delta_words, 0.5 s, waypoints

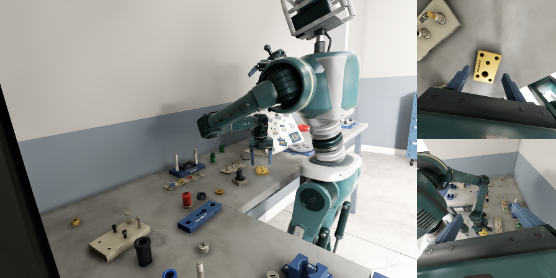R 265 -5 1219, -62 44 -65, -76 -11 64, 110. L 227 410 1081, 1 100 0, 100 -1 -6, 72. Base. Camera 461, -2 24 97, 100 8 0

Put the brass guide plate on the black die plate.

L down 36 near 2 tipaway 0 B500500500
